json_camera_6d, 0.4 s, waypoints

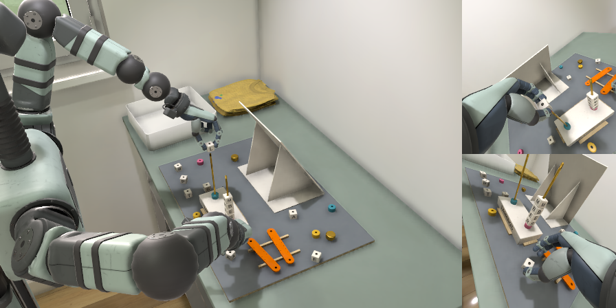R -4 222 1092, -19 68 71, 59 -50 63, 33, tips 13 16 105, 20 62 106, 5 62 105, -8 34 55. L -56 -24 1162, 19 93 33, -92 28 -28, 14, tips 13 -26 104, 19 -53 105, 6 -52 105, -9 -36 47. Base. Camera 1629, -7 -81 -58
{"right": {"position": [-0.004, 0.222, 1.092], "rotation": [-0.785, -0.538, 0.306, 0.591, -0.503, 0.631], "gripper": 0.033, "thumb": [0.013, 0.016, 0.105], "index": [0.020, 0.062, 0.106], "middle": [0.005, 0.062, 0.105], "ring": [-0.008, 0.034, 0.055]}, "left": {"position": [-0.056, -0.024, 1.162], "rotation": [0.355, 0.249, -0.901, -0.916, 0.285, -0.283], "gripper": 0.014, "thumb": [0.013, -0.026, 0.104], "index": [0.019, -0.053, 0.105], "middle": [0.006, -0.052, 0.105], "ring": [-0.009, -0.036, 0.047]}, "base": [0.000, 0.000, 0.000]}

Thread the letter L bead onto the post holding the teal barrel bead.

{"right": {"position": [-0.003, 0.221, 1.093], "rotation": [-0.785, -0.538, 0.307, 0.591, -0.502, 0.631], "gripper": 0.033, "thumb": [0.013, 0.016, 0.105], "index": [0.020, 0.062, 0.106], "middle": [0.005, 0.062, 0.105], "ring": [-0.008, 0.034, 0.055]}, "left": {"position": [-0.056, -0.021, 1.161], "rotation": [0.354, 0.247, -0.902, -0.916, 0.284, -0.282], "gripper": 0.000, "thumb": [0.013, -0.033, 0.102], "index": [0.020, -0.051, 0.104], "middle": [0.005, -0.048, 0.103], "ring": [-0.009, -0.036, 0.047]}, "base": [0.000, 0.000, 0.000]}
